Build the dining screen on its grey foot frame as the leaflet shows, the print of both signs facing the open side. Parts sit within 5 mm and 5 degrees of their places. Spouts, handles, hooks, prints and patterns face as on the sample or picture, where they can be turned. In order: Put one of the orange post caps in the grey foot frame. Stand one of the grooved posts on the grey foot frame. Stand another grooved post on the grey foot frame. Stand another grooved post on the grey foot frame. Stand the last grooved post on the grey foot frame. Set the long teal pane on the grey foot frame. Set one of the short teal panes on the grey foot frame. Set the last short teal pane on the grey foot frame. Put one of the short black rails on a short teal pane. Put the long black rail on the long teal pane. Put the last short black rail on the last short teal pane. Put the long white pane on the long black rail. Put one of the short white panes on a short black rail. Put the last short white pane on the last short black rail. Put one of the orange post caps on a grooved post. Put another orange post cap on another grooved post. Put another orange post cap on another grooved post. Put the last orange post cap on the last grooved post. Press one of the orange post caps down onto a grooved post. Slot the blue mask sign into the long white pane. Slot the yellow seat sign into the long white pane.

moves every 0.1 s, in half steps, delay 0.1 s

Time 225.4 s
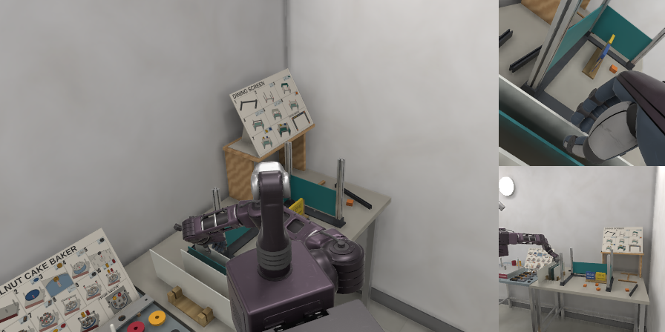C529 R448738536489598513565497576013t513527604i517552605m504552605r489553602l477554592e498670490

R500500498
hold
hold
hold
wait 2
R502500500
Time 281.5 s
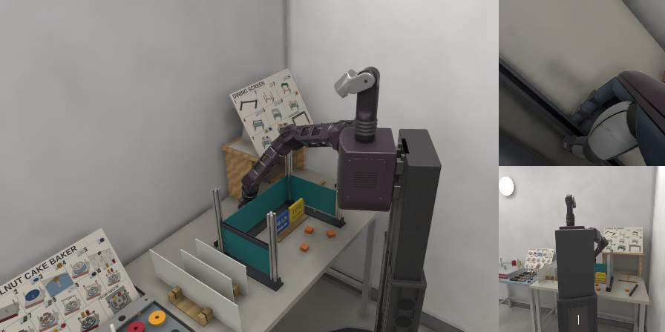C529 R480780632530593477434538565012t513526605i518550606m503550605r489549603l477547592e531683634

Rt501515495m500495498
Rr501496498
hold
hold
R502488498
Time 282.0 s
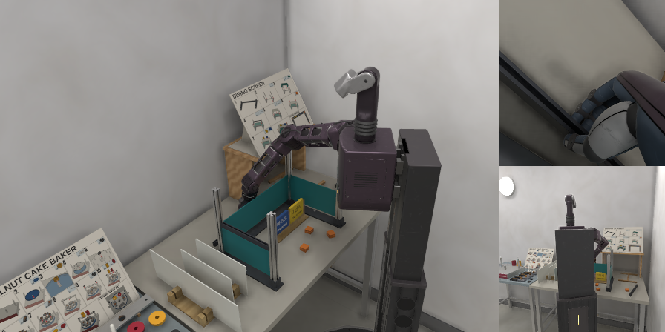C529 R480780632530593477434538565009t513528604i518550605m503550605r490549602l477547592e531683634

R502476498
R498458500i499492497r500498499e505468516
R498448500e503460518
R498450500
R500462500
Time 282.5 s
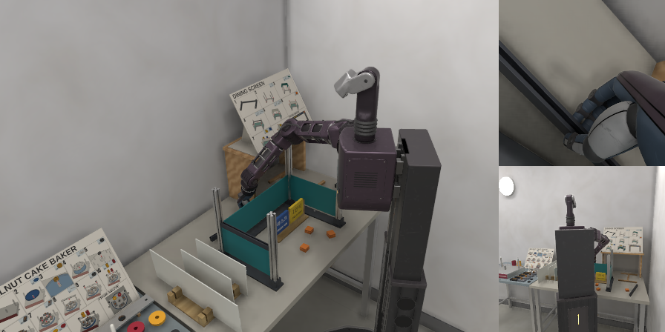C529 R480772633529593477434537565009t514529604i517551605m503550605r490548602l477547592e532678636

R500478500
hold
hold
Rt499513496i500491497m501495498
hold
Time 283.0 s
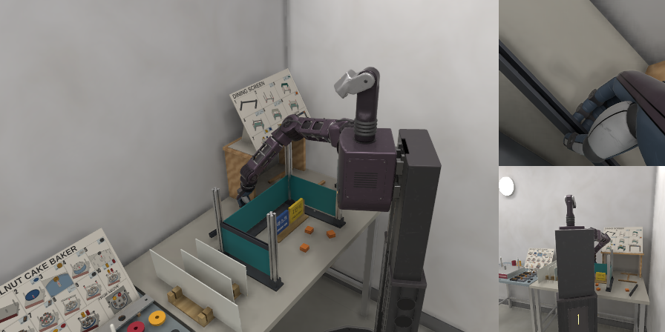C529 R479769633530593477434538565009t514529604i517551605m503550605r490548602l477547592e533675638

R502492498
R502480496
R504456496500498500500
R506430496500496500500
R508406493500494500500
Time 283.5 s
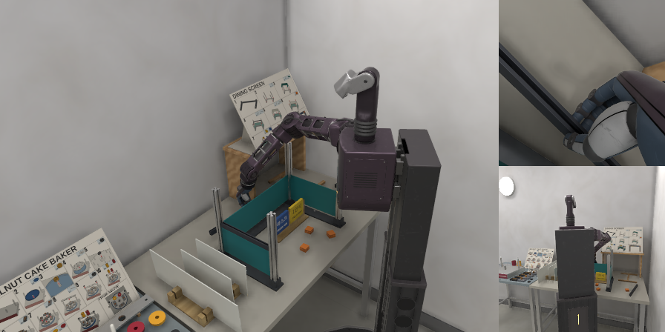C529 R479765632530593477433537564009t513529604i518551605m504550605r490548602l477547592e534673639

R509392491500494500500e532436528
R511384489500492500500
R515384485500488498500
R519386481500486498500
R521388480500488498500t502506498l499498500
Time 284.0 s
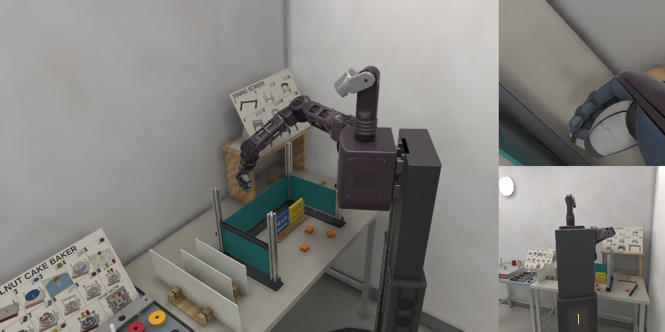C529 R482737630531593480428537559000t512537602i517545603m504546604r490547601l477547592e542658646

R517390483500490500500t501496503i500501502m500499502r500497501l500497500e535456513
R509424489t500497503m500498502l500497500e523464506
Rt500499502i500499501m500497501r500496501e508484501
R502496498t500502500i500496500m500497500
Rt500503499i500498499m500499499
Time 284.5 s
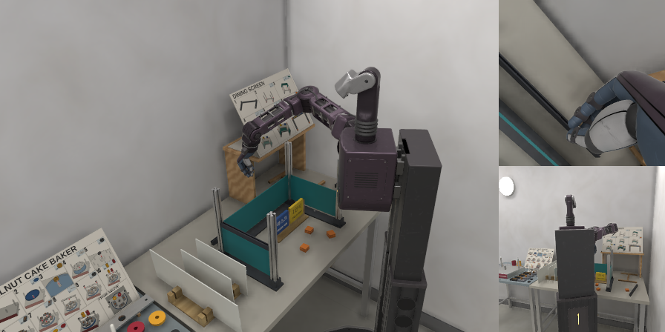C529 R485719628532593481425537555000t512535605i518546605m504543605r490543603l477544592e549650648

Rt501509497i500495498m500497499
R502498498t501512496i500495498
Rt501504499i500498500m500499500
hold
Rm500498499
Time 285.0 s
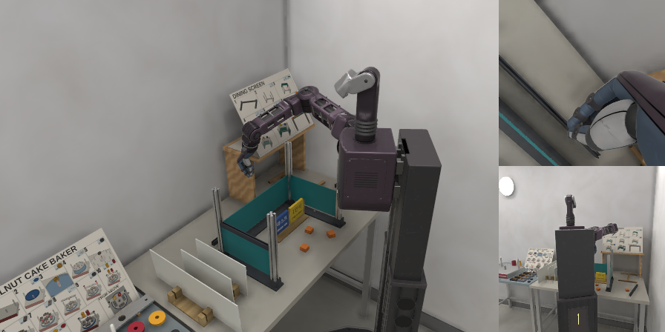C529 R485719628532593481425537555000t513537604i518545606m504543605r490542603l477544592e549650649

Rt500504499
R500504498t500502499i499498499m500500499r500501500l499501500
R496514500500502502500t500496500i500504500m500506500r500507500l499505500
R490532507502502504500t500489500i500509500m500511500r500512500l499510500
R483554513503504508500t500487500i500511500m500511500r500513500l500512500
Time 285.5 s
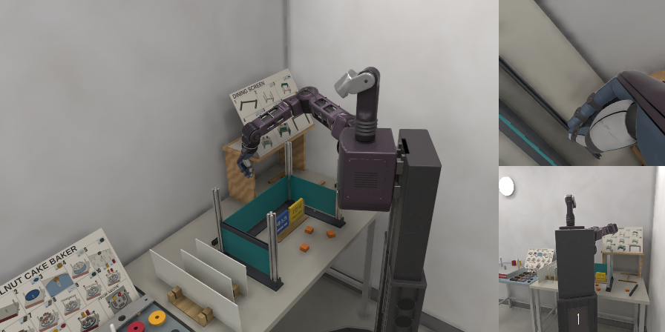C529 R484721629532593481425537556000t512535604i518547605m504546605r490546602l476547592e548650648

R477576518503506510500i500508500m500509500r500507500
R474590522505508510500r500504500l501505500
R476598522505508510500e469542484
R477600520505508510500
R483604515503506510500l500501500
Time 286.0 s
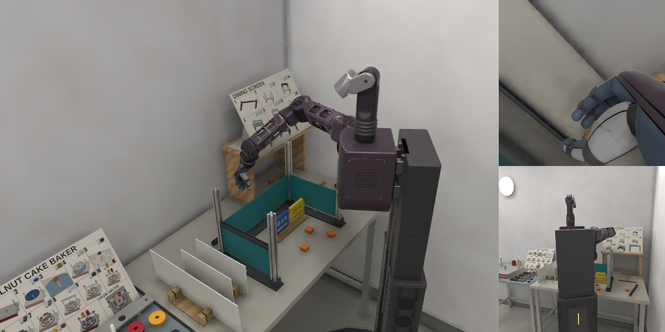C529 R478741634524595482426530560021t512523604i518556605m503556605r490557602l477558592e543659646

R489606511
R494604504502502504500
R498594500e474554472
R500574498e480542475
R500550498500500502500e489532483
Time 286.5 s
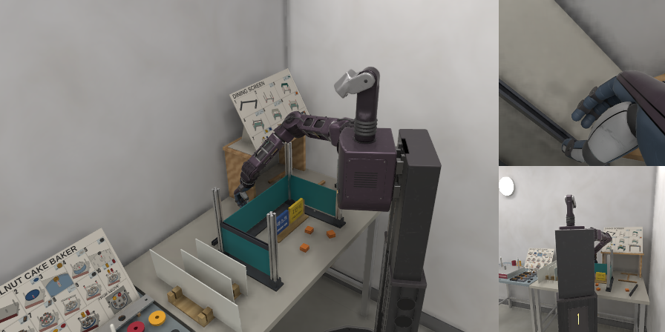C529 R476766636521596483427527563021t512523604i518556605m503557605r490557602l477558592e536673641

R500528498e491520489
hold
hold
R502498498
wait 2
R502506498
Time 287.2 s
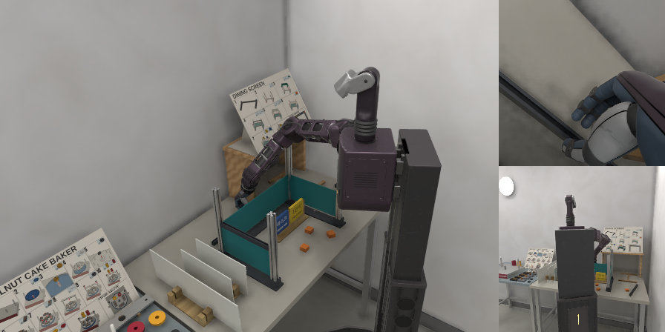C529 R476772636520596483427526563021t512523604i518556605m503557605r490557602l477558592e533677638

R502514498
R502524496
R502526498
R502526498
R502522498
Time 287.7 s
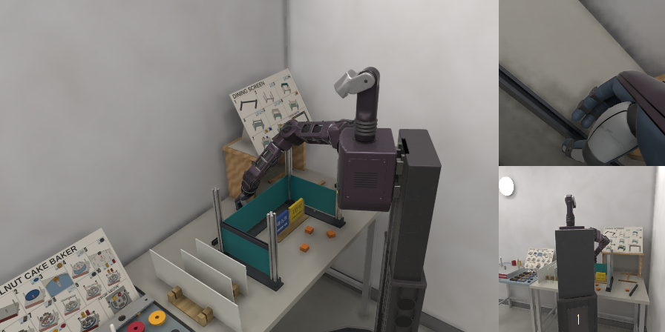C529 R476776636520596483427527563021t512523604i518556605m503557605r490557602l477558592e533680636

R502518498
R502514498
R500506498
hold
hold
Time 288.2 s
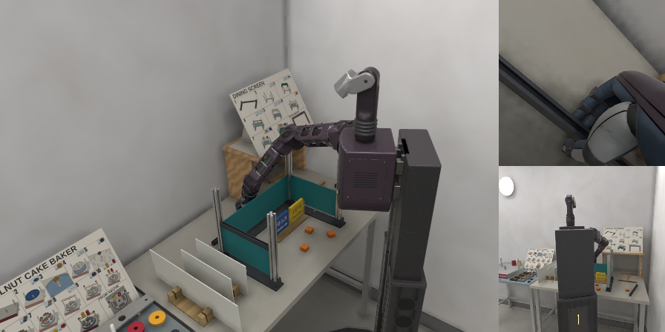C529 R476780636520596483427527563021t512523604i518556605m503557605r490557602l477558592e532683634

hold
Rt500504500i500494500m500495500r500494500l500495500
hold
Rt500504500i500494500m500495500r500494500l500495500
Rt500504500i500493499m500495500r500494500l500495500
Rt500499500i500499499m500495500r500494500l500495500
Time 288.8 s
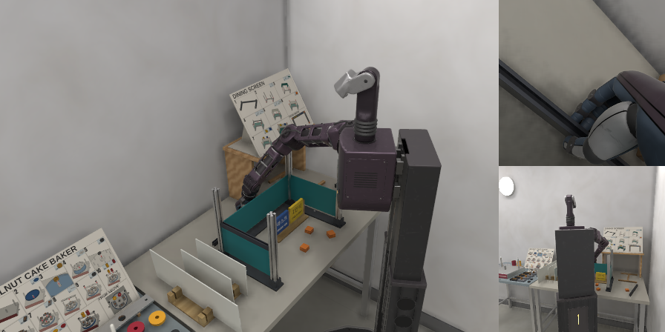C529 R476780636520596483427527563013t512526604i518551606m503551605r490551603l477553592e532683634

Rm500495500r500494499l500495500
Rt501506498i500497499m500500499r500498499l500495500
Rt501515496i499493499m500500499r500498499
Rt502521493i499490497m500498498r500498499
Ri499490496m500496498
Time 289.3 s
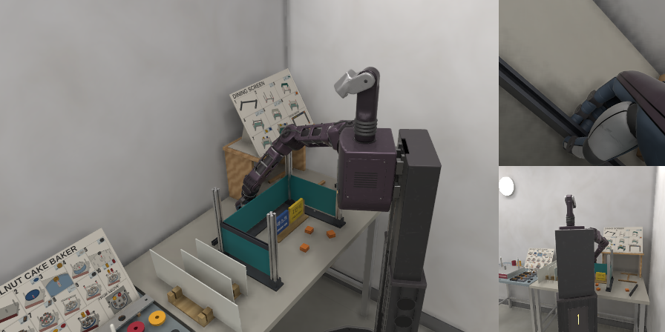C529 R476780636520596483427526563010t513527604i518549605m503549605r489548603l477546592e532683634

R502500498r501496498
Ri500489496
hold
Rt501517494
hold
R500498498
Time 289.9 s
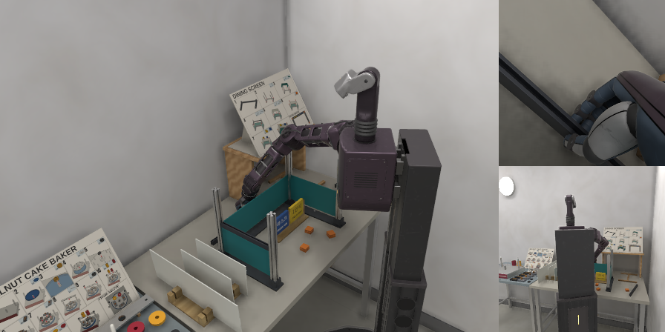C529 R476780636520596483427526563009t513527604i518549605m503549605r489548603l477545592e532683634

R502490498
R502478498500498500500
R502458498500494500500
R500446498500492500500
R502448498500494500500
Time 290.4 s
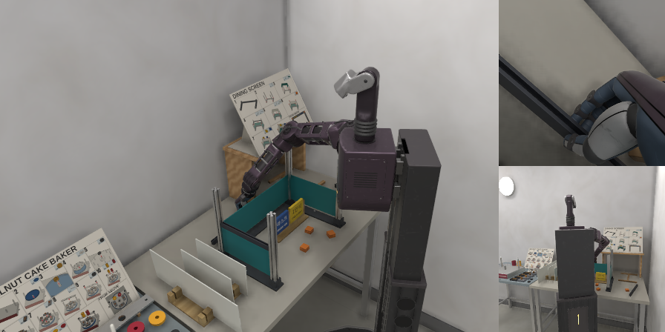C529 R476775636521596483425527561009t513528604i518549606m503549605r490547602l477545592e533681636

R502462498500496500500e515484517
R502478498e513496511
R502492498500498500500
hold
hold
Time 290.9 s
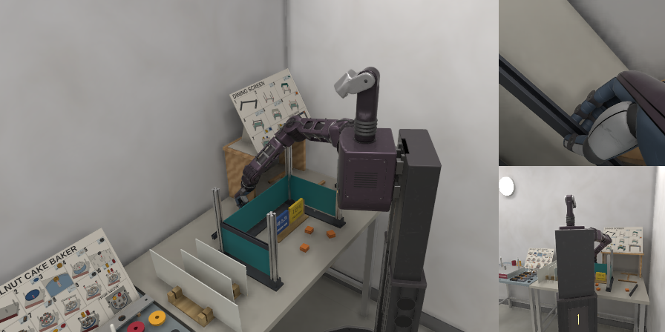C529 R476769636521596484423527559009t513528604i518549606m503549605r490547602l477545592e536677640

R504486496
R506470494500502500500
R509450491t500517494i498488495r500497499
R513438487500502500500
R517428485500502500500
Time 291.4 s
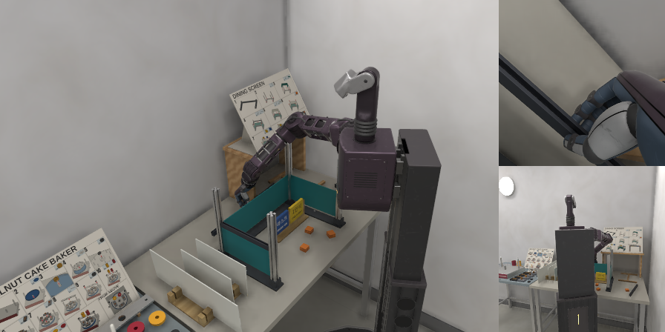C529 R477763635521596484424526559009t513528604i517549605m503549605r489547602l477545592e538674642

R517426485500502500500
R517424485500502500500e526456520
R515424485
R517422483
R519418483
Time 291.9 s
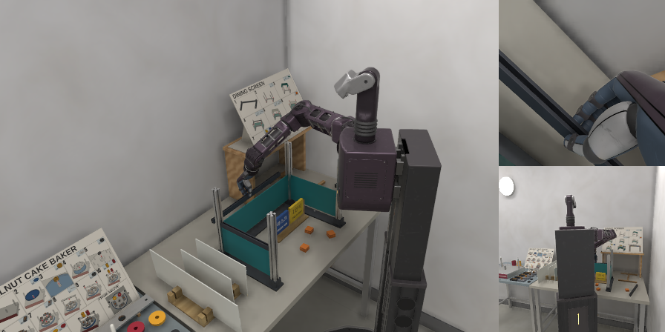C529 R481745632520597483425526561008t513528604i516549605m503549605r489547602l477545592e544664647

R519414483
R517414485
R513410487500498498500t499516495i501487495
R509408489e518462505
R505404492m500498500
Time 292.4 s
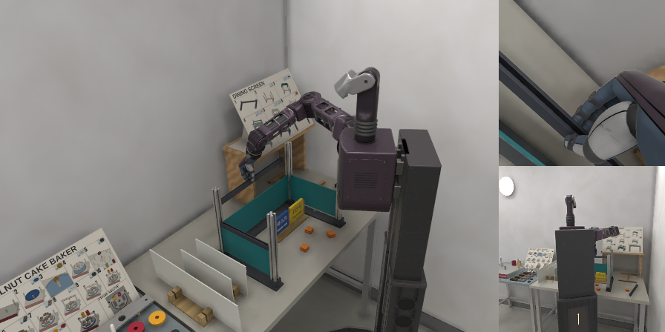C529 R485724629521596484424526560009t513527604i518549605m503549605r489547602l477545592e552656650

R502402496
R502398498500498500500e514454499
R500394496500496500500e512442495
R500390494500492502500e513432491
R495392486502488502500e509434487
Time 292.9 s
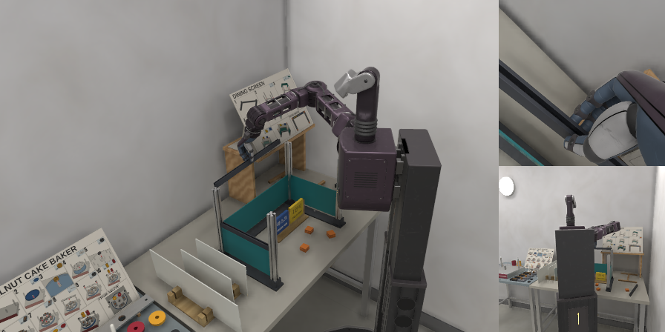C529 R485699628521597484423526559009t512527605i519548605m503549605r489548603l477545592e556645650

R481406459502484504500e490432477
R466430428502482506500e463438465
R455456405502480506500e445450458
R450474397502482504500e434462453
R448488394502482504500e428472447
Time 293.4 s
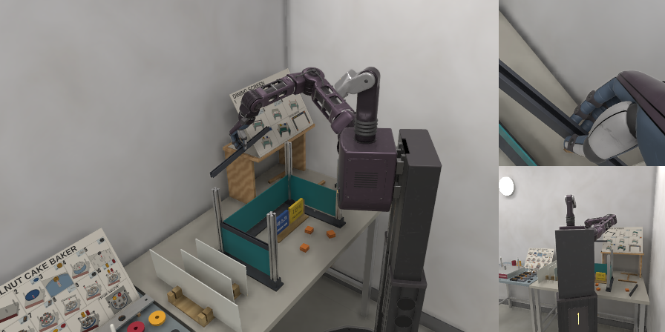C529 R478681614519598489415522547009t512527605i519548605m503549605r489548603l477545592e550630644

R448496394502484504500e427478443
R450498392502484506500e427484439
R450498392502484506500e431486435
R450500392502484506500e435490431
R450498392500484504500e436494425
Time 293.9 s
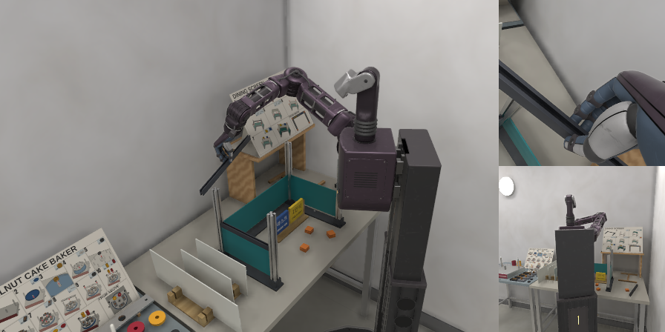C529 R465681589517598494408518535009t512527605i519548605m503549605r489548603l477545592e532624629

R450498394500484504500e440500422
R450498394500484506500t501517494e444504420
R450498394502484506500e447508416
R450498394502484506500e451510411
R454498399502486506500
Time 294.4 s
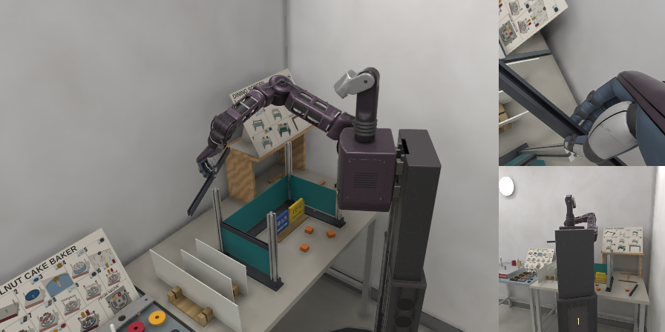C529 R453681566515599497404515524009t512527605i519548605m503549605r489548603l477545592e517624609

R459498411500488504500
R471498434500490504500
R481498457
R492498481500496502500
R499498492
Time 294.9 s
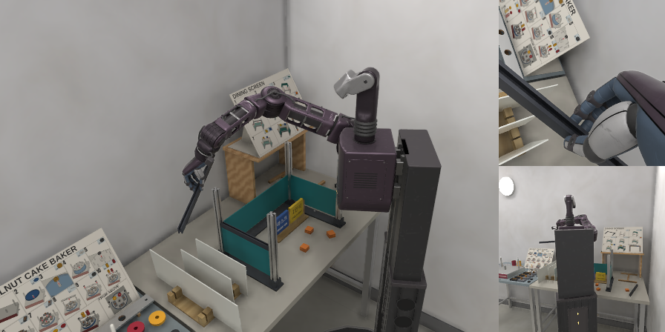C529 R443681547512599499402512515009t512527604i519548605m503549605r489548603l477545592e509628592

R502498498500500502500
hold
hold
hold
hold
hold
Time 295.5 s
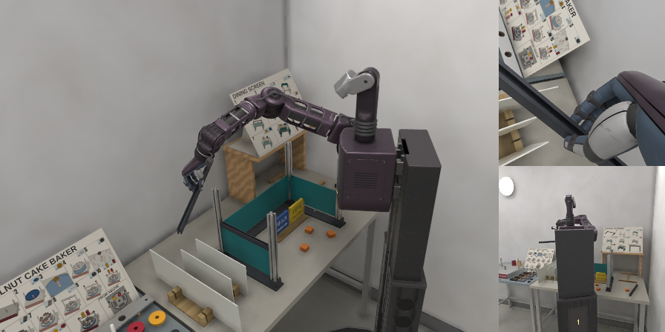C529 R442681546512599499402512514009t512527604i519548605m503549605r489548603l477545592e509628592

R504500498
hold
Ri498487494m501497498
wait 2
B499499497
B496497486
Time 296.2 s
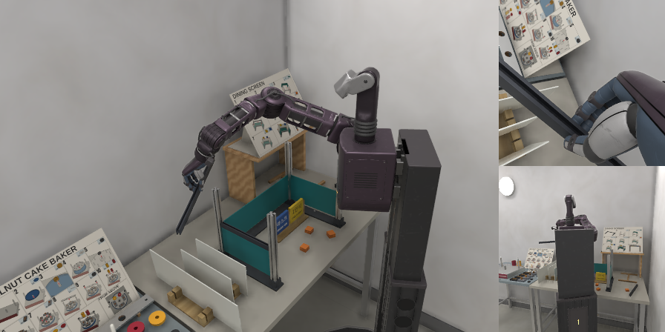C529 R443681546512599499402512514009t512527604i517548605m504549605r489547603l477545592e509628592

B492494471
B488491457
Rm500498500 B484488445
B481486434
B480486428
